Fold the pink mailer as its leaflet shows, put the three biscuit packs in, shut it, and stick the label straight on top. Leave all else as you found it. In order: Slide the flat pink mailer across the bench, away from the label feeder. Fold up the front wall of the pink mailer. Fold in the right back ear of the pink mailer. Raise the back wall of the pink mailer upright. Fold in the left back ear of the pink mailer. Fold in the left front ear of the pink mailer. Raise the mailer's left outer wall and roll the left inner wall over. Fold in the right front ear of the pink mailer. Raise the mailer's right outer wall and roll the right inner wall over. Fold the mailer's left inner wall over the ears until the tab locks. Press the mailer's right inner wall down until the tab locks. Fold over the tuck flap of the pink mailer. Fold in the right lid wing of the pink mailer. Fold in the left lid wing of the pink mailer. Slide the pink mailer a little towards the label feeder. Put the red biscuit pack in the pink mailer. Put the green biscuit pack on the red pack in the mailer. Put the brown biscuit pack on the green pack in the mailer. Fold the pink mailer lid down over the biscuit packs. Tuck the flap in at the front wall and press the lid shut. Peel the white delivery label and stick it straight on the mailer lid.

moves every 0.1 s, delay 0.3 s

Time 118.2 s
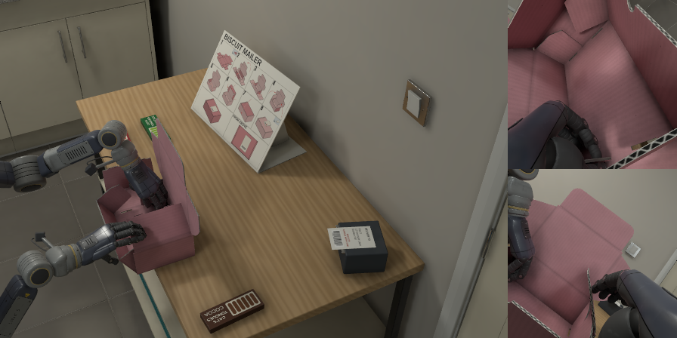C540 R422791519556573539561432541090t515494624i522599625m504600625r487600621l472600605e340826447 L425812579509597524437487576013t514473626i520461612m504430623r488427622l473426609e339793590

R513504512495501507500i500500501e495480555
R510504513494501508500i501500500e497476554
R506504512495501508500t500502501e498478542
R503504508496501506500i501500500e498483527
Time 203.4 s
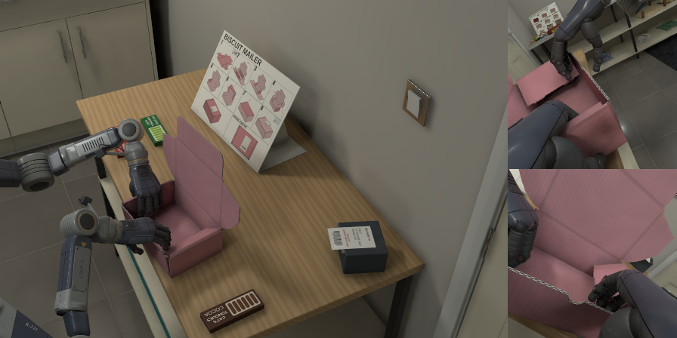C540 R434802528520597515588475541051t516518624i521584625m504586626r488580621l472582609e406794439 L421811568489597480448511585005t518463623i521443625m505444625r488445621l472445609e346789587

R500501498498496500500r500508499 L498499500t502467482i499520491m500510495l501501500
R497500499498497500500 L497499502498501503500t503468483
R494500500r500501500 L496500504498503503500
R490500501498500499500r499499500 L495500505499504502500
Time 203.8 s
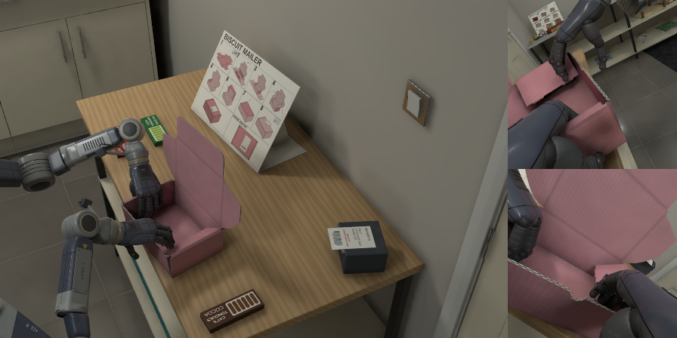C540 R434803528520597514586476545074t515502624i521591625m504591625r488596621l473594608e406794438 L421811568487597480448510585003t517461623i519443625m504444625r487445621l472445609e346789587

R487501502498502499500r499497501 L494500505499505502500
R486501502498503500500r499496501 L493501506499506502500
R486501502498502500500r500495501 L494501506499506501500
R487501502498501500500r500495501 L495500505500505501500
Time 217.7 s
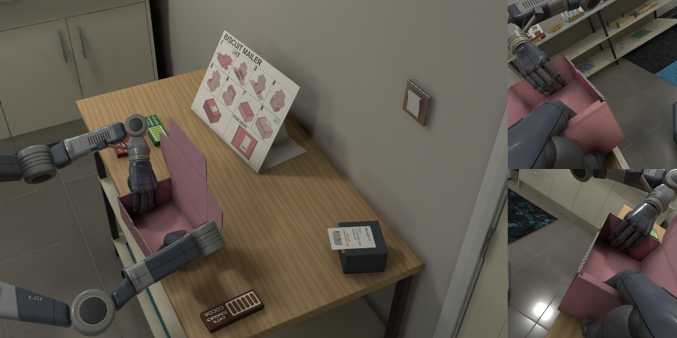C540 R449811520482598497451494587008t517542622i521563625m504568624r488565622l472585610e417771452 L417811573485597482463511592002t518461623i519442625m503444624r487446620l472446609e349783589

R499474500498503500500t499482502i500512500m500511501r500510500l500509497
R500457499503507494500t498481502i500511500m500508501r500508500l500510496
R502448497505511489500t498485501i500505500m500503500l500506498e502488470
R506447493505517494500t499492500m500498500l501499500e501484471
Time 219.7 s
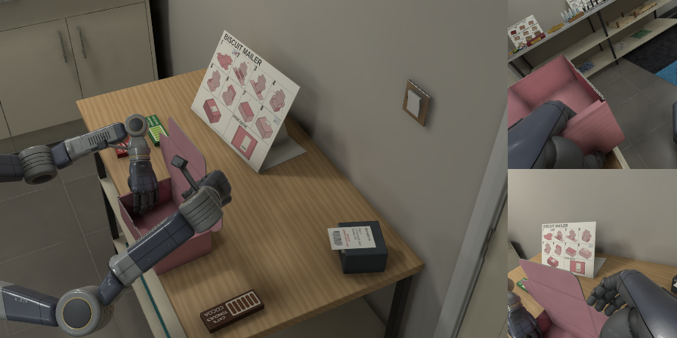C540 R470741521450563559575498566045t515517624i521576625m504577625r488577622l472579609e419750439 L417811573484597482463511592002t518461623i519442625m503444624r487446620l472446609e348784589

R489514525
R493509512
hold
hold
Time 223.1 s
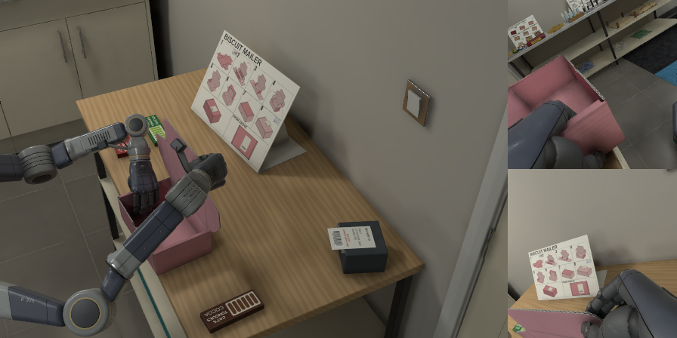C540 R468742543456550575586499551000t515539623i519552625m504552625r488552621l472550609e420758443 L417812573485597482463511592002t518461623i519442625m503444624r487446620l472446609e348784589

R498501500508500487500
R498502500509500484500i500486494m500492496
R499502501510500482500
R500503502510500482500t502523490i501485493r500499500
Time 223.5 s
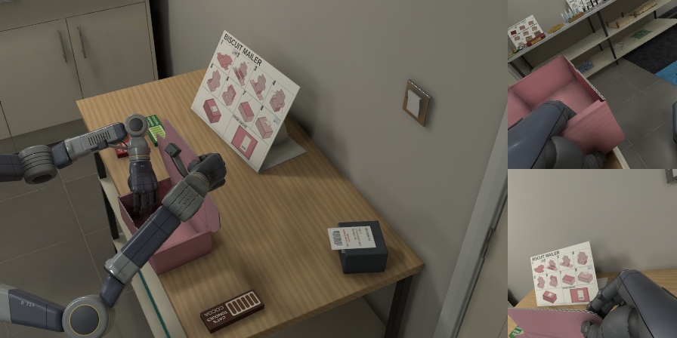C540 R468742543460549577586491550000t515540623i519552625m504552625r488551621l472550609e419760441 L417811573485597482463511592002t518461623i519442625m503444624r487446620l472446609e348784589

R501505502510500482500
R501507503510500482500t500522490i499483492
R501508504510500482500e490529510
R501510504510500482500t496520491i497481491m501496498e489529513
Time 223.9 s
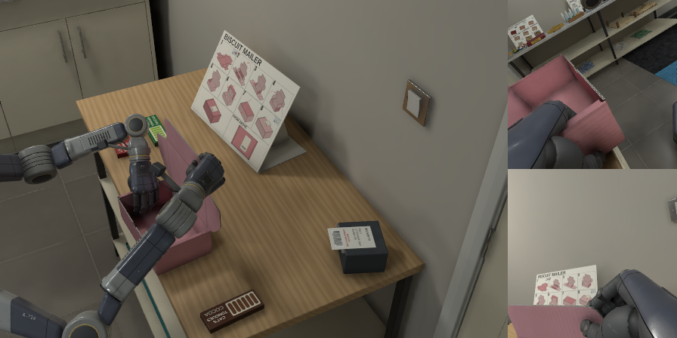C540 R468743543474545585579459546000t518541623i523554626m503549624r488549620l472550609e417772439 L417812573484597482463511592002t518461623i519442625m503444624r487446620l472446609e348784589

R500514503510500482500t495518492i502480491e486531516
R498517502510500482500t493517492i500481491
R496519503510500482500t488517492i496483493
R498522504509500482500i497480492
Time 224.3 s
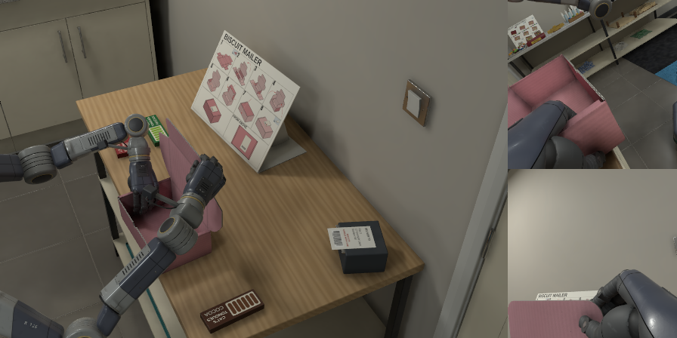C540 R469745543486536592564433537000t523543622i523556626m504548624r488549620l472550609e412784442 L417811573485597482463511592002t518461623i519442625m503444624r487446620l472446609e348784589

R499524504509500482500t495517491i498481492
R499525504510500482500
R500525505510499482500i495480492m501491495r500499499
R501525506509499482500
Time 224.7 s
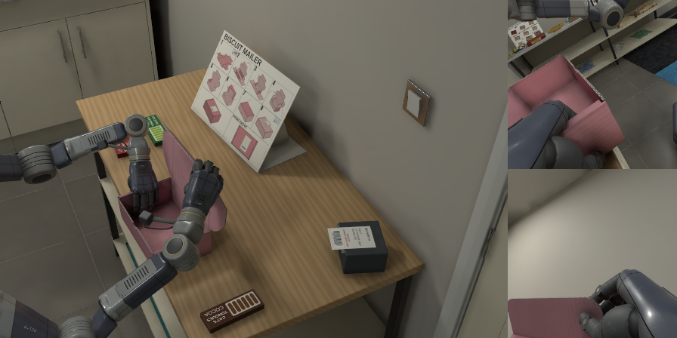C540 R468748542494524597543413524000t523547621i525559627m503552625r488549620l472550609e405796450 L417811573484597482463511592002t518461623i519442625m503444624r487446620l472446609e349783589

R502524506509500483500t496517492i496482493m502488494r501495498
R502523506508500484500
R501520506506499487500i499484494r502492497
R500515505504499492500
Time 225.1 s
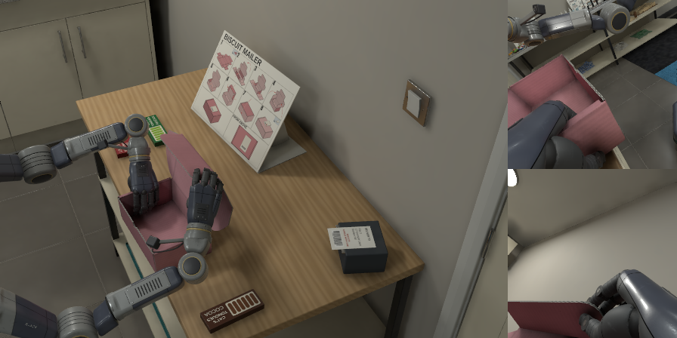C540 R468755542499509600516402508000t522545621i522557626m503555626r487554622l472550609e401800460 L417811573484597482463511592002t518461623i519442625m503444624r487446620l472446609e348783589

R500511505502499497500t499519490i500486495r502490496
hold
hold
hold
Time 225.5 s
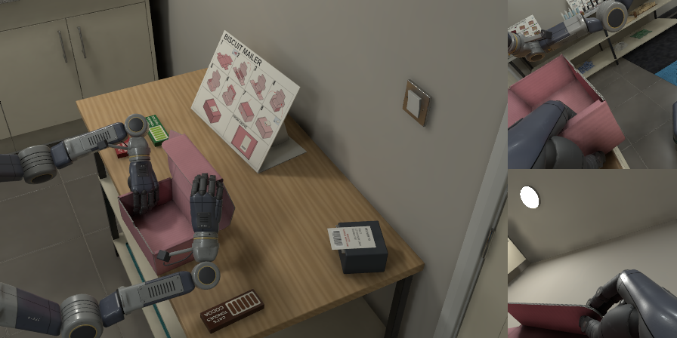C540 R469759543501498600498400498000t521544622i522556626m505556627r487556623l472550609e403796465 L417811573484597482463511592002t518461623i519442625m503444624r487446620l472446609e348784589

R498503504494499508500t499510496i500493498m500493497r501495498e496509491
R497498503489499516500t500500501i501500500m500499500r500499500
R496493503486499523500t500499500i500502500m500501500r500501500l500502500
R496488502484499527500t500498500i499503500m500502500r500502499l500503500
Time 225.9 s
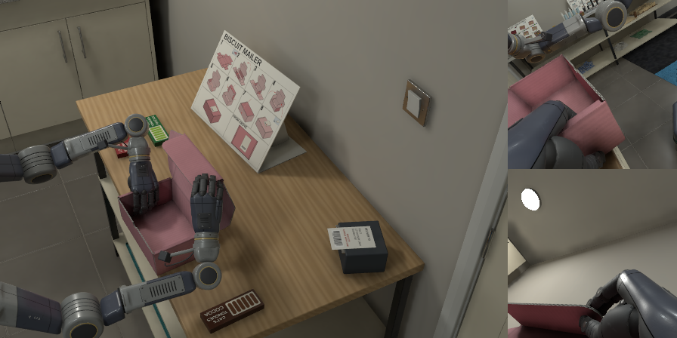C540 R469759543500498600499400498000t521544622i521556626m505556627r487556623l472550609e403795466 L417811573484597482463511592002t518461623i519442625m503444624r487446620l472446609e348784589

R497482496484499529500t500497499i499504499m500503499r500503499l500504500
R499477486485500528500t498491500i500508499m500508498r500508499l499511500e513486459
R503472470487501523500t496481501i500514499m500513498r501515499l500518500
R508474459489500520500t495473502i500520500m499517499r501518499l501522501
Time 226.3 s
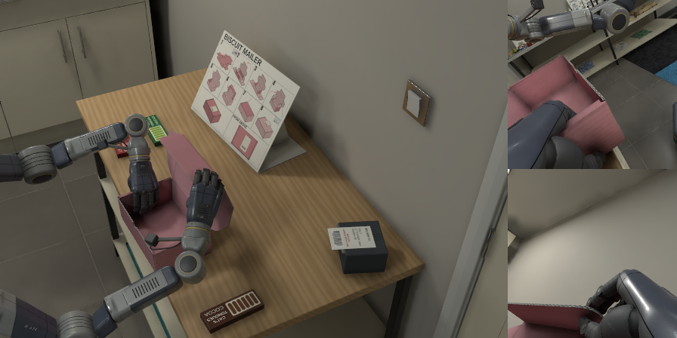C540 R468755542496519598532407520003t521541623i521559626m505560628r487560623l472552609e401800457 L417811573485597482463511592002t518460623i519442625m503444624r487446620l472446609e348784589

R516490461488500522500t496472501i500523500m499519500r500520499l499527500
R523508469485500526500t498482500m499517500r500516499l499520499
R527521475484500528500t499492500i500507500l501511498e513465481
R527527479484500527500e513464490
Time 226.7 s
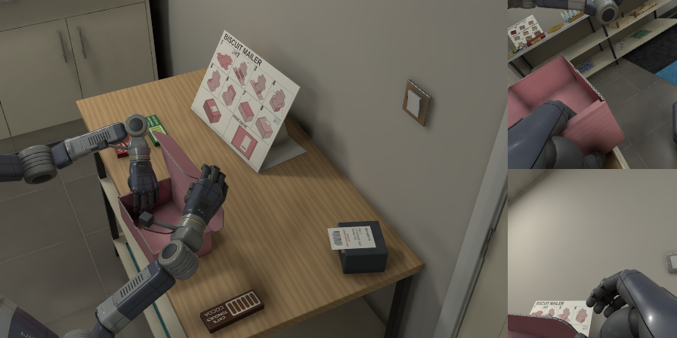C540 R470745528487535593561429535044t517517625i521578626m505576626r488577622l472575611e408792439 L417812573484597482463511592002t518460623i519442625m503444624r487446620l472446609e348784589

R528529480484500527500e513463501
R525531481485500526500e513464509
R512540487489500520500
R499548495493500512500
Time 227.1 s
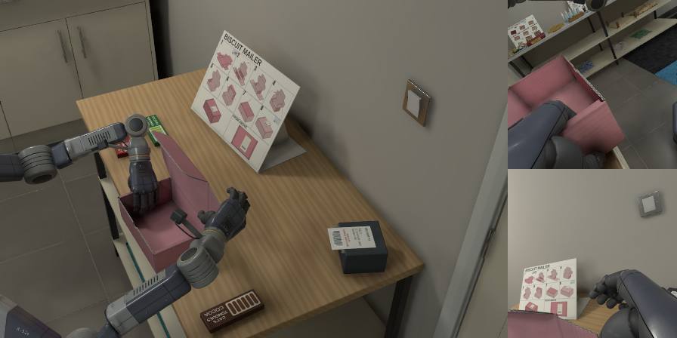C540 R482755517470548583582470548069t515505625i521589626m504589626r488590621l473590609e413777431 L417812573484597482463511592002t518461623i519442625m503444624r487446620l472446609e348784589

R487547509496500505500
R479537521498500501500
R479520525
R484506522e496509499
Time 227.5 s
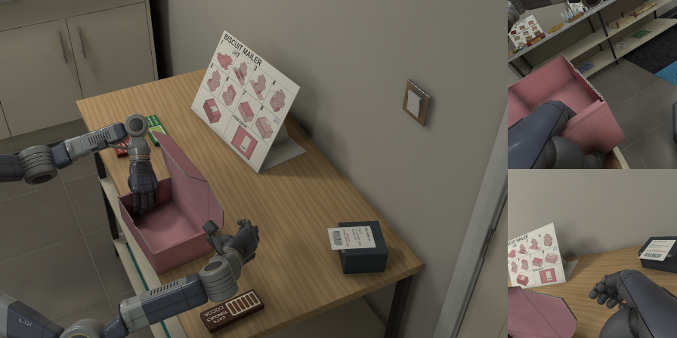C540 R485774512456549575586499550069t515505625i521589626m504589626r488590621l473590609e416771433 L417812573484597482463511592002t518461623i519442625m503444624r487446620l472446609e348784589

R487500511
R488499500
R485499493
R481499491
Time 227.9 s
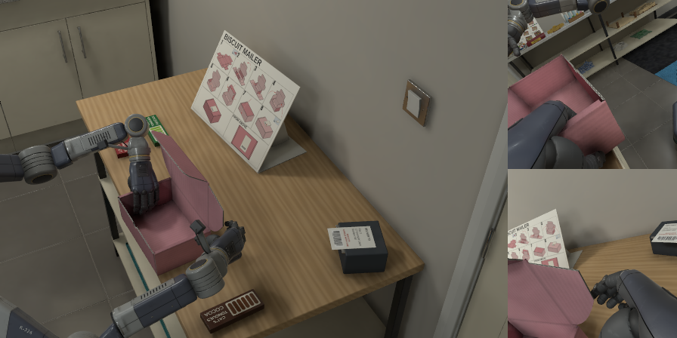C540 R476781521456550575586500551069t515505625i521589626m504589626r488590621l473590609e412780432 L417812573484597482463511592002t518460623i519442625m503444624r487446620l472446609e348784589

R480500491
R479501493
R478503495i500498500
R478505498e488510488
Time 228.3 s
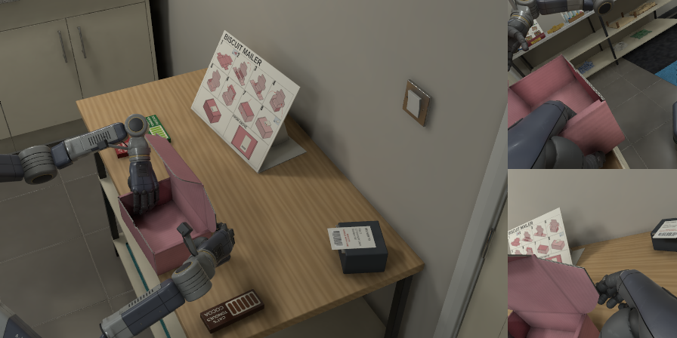C540 R469781518457550575587500550070t515505625i521591626m504590626r488590621l473590609e409784427 L417812573484597482463511592002t518460623i519442625m503444624r487446620l472446609e348784589

R478505502i500496500m500499500
R478505505i500495500
R479504509i500494500
R481502513
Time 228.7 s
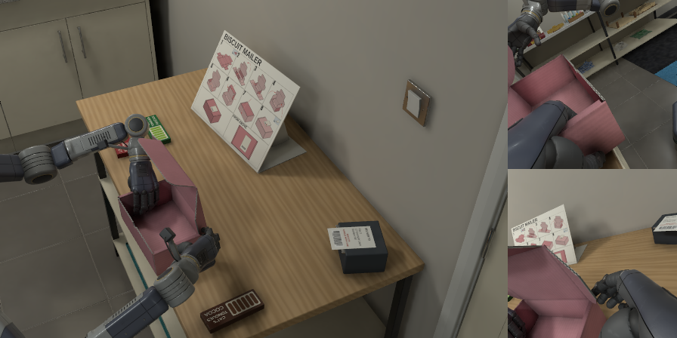C540 R460782515457550575587500550071t515505625i521592625m504590626r488590621l473590609e404789421 L417812573484597483463511592002t518461623i519442625m503444624r487446620l472446609e348784589

R485499518i500494500
R489497521
R494496523
R498496522e510492509
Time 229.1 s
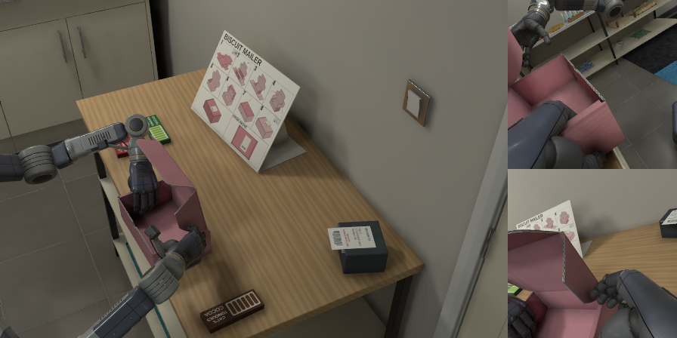C540 R452783519457550575587500550070t515505625i521590625m504589626r488590621l473590609e400793419 L417812573484597483463511592002t518461623i519442625m503444624r487446620l472446609e348784589

R500497518i501500501
R501497512
R500498507i501502501
hold
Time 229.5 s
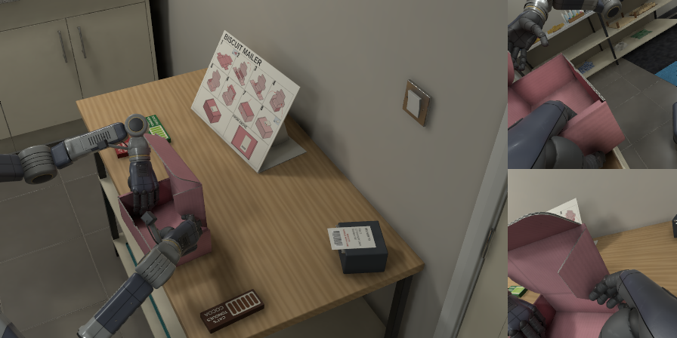C540 R450782528456550575586500550068t515505625i521586625m504589626r488590621l473590609e403792423 L417812573484597482463511592002t518461623i519442625m503444624r487446620l472446609e348784589

R500500501i500503500
hold
Ri500503499
Ri501503499
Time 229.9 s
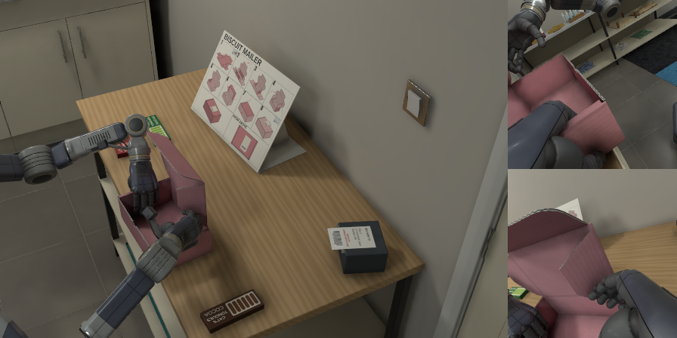C540 R450781531456550575586500550068t515505625i521587626m504589626r488590621l473590609e404790424 L417812573484597482463511592002t518461623i519442625m503444624r487446620l472446609e348784589

L500500501500500500500
hold
Ri500502500
Ri500501500 Lm501508497
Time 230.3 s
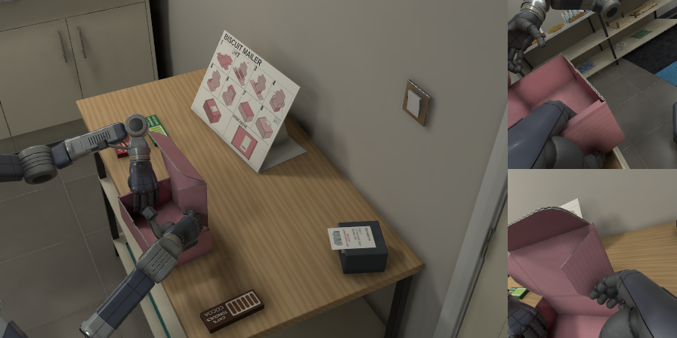C540 R450781531456550575586500550069t515505625i521589625m504589626r488590621l473590609e404791424 L417811573485597482463511592002t518460623i519442625m503444624r487446620l472446609e348784589

hold
L499499500500500500500
Ri500499500 L499499500
hold
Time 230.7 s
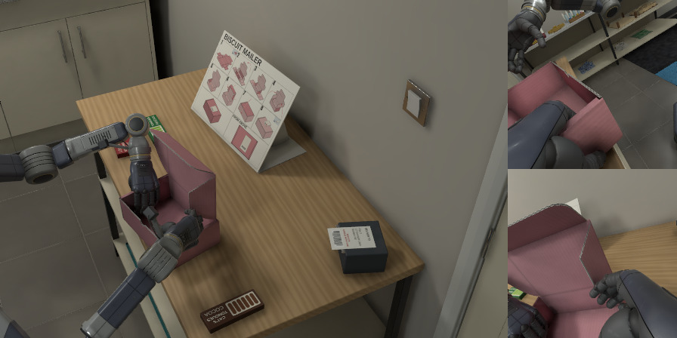C540 R450781531456550575586500550070t515505625i521591625m504589626r488590621l473590609e404791424 L418811573485597482463511592002t519460623i518442625m504446624r488449619l473446609e348784589

hold
R502498488 Lt500476489i501517494m501506497
R507496475 Lt500491497i501506498m500502499
R514491465 Lt500501500i500499500m500499500r500499500l500499500
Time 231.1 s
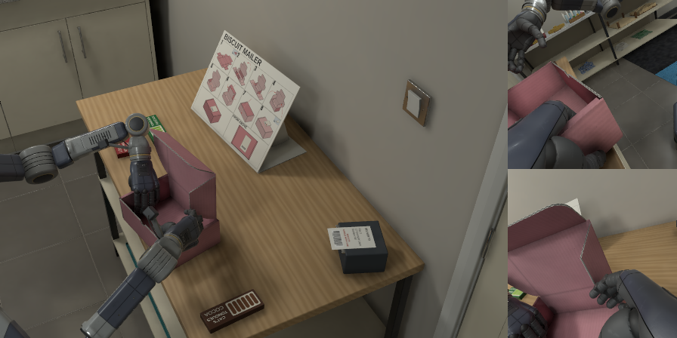C540 R450781531456550575586500550070t515505625i521590625m504589626r488590621l473590609e404791424 L418811574485597482463511592002t519460623i518442625m504446624r488449619l473446609e348784589

R516488463497500498500 Lt500502500i500498500m500498500r500497500l500497500
R500492472486500492500e505477481 L497500499500500502500t500503500i499497500m500497500r500496500l500496500
R480499487476500486500e507468479 L496500498500500503500t500503500i499496500m500496500r500495500l500495500
R470504510471500484500 L497495499499499502500t498513500i501488499m500487500r500490501l500485500
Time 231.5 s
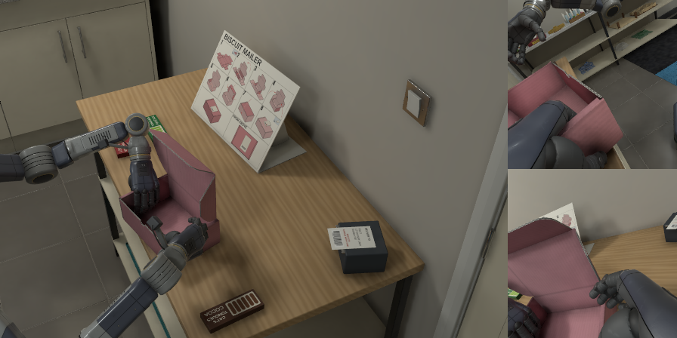C540 R455779519457550575587500550070t515505625i521590625m504589626r488590621l473590609e403790421 L418811573485597482463511592005t520462623i519440626m504444625r488448619l473445609e348784589

R468506531470500484500 L498489500500499500500t497520501i502482500m500480501r500479502l498480501
R469507543471499484500 L500478502503494498500t497525501i502477500m500477501r500474502l498475501
R472508546472499484500 L501467503507488497500t498525500i501477500m500477500r500472501l500476498
R478508547473499486500e525449566 L501454503509482495500t498517500i501487500m500483500r500481500
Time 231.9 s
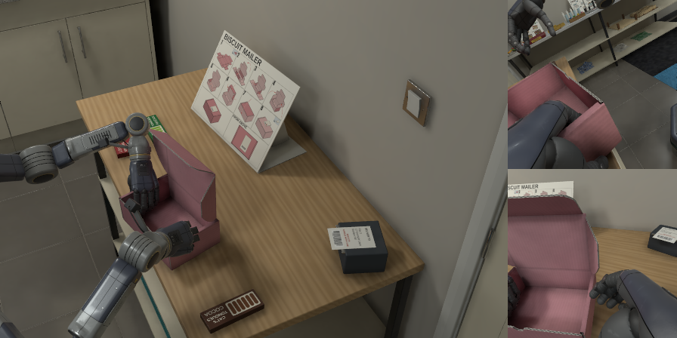C540 R448780517470581551587500550070t515505625i521590625m504589626r488590621l473590609e406778414 L417810573482597481462511592024t518471623i519431625m504434625r488439620l472433609e349783589

R485509546475499489500 L501447506509477495500t499509500l502493497e494489513
R497517539481500494500 L499453514500474501500
R507528529488500499500 L496465521490472506500r500499500
R507541515 L494475525484472508500
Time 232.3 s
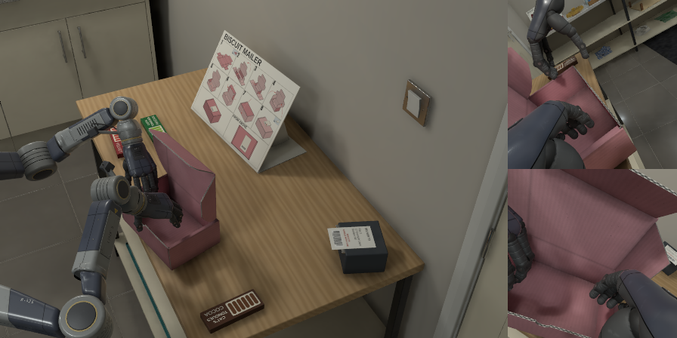C540 R438785535490599512586503551070t515505625i521590625m504589626r488590621l473590609e419756435 L418794575491599489444504583077t515499624i520406626m504407626r487407622l472407608e347783592

R502545504 L494477526482473509500
R499547496499500500500t502505501 L493479526482474509500
R501554496t504510501 L496482527482474509500
R506500503501500500500t508518503i500502500m500503500r500502500l499504499e500500499 L509511493506509498500
